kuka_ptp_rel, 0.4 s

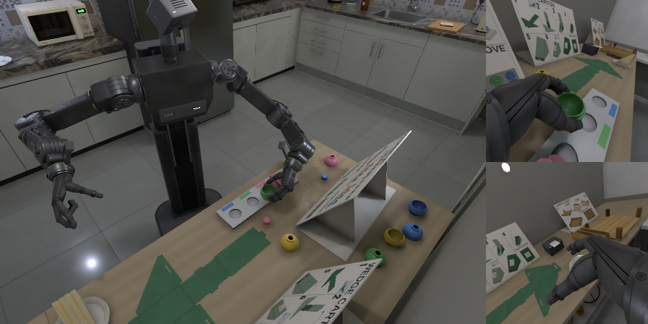R joints -31 72 38 123 56 -42 96, 507 -388 232, 59 60 -53, 71 -70 0, 81, tips 13 -11 103, 20 89 104, 5 90 105, -8 34 56, -18 33 50. L joints 31 42 -28 90 93 -58 12, 543 156 72, -24 -73 -64, -95 31 0, 52, tips 13 -7 105, 20 -71 105, 5 -72 105, -9 -35 48, -18 -34 43. Torso joints 711. Base. Camera 1115 -247 796, -68 35 -65, 46 89 0

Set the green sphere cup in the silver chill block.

R: PTP_REL {A1 0.00, A2 0.02, A3 -0.02, A4 -0.05, A5 0.03, A6 0.04, A7 -0.02}
L: PTP_REL {A1 0.21, A2 -0.31, A3 -0.12, A4 -0.50, A5 0.04, A6 -0.23, A7 -0.52}
L: GRIP(37.5)
